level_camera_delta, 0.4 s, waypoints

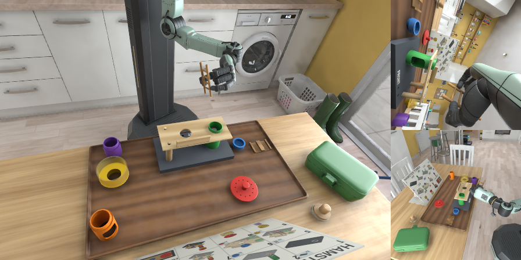R 78 453 644, -83 18 -53, 47 -31 -83, 25, tips 22 26 129, 23 86 131, 8 54 76, -13 52 68. Base. Camera 659, 6 73 68, 100 -9 0

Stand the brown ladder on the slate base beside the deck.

R486516501522502555484t501514496i502487495m500500500r500500500 B500500500
